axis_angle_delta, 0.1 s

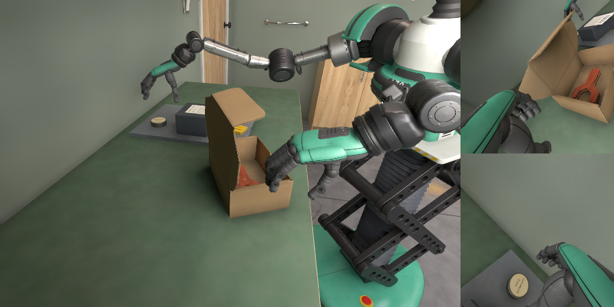R 722 -403 122, 11 -2 -99, 96 -25 11, 90, tips 15 -6 124, 21 99 125, 4 99 125, -13 100 121, -27 98 105. L 531 207 152, 17 -11 -98, -80 57 -20, 50, tips 15 -15 124, 21 -80 125, 4 -80 126, -12 -80 122, -28 -82 110. Base. Camera 747 515 425, -26 -82 -51, -96 29 2

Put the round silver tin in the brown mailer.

right position: 1.8 -1.0 -2.4; rotation: -0.76 -0.64 -0.03 0.7; gripper: 9.0; thumb: 0.0 0.0 0.1; index: 0.0 0.0 0.0; middle: 0.0 0.0 0.0; ring: 0.0 0.0 0.0; little: 0.0 0.0 0.0
left position: 0.0 0.0 0.0; gripper: 5.0; thumb: 0.0 0.0 -0.1; index: 0.0 0.0 0.0; middle: 0.0 0.0 0.0; ring: 0.0 -0.1 0.0; little: 0.0 0.0 0.0
base: 0.0 0.0 0.0
